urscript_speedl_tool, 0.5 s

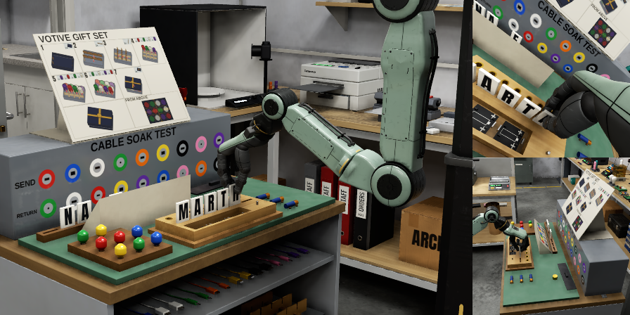R 0 527 1862, -1 100 2, -74 -2 67, 1, tips 19 45 148, 30 65 149, 8 66 149, -13 51 67. Base. Camera 627, 0 24 97, 100 -1 0

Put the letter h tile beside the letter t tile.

speedl(in_tool([0.000, 0.000, 0.010, 0.00, 0.00, 0.00]), a=5)
rq_move(248)
set_thumb([-0.003, -0.028, 0.009])
set_index([0.003, 0.014, 0.005])
set_middle([0.001, 0.014, 0.006])
set_ring([0.000, 0.000, 0.000])
set_base([0.000, 0.000, 0.000])
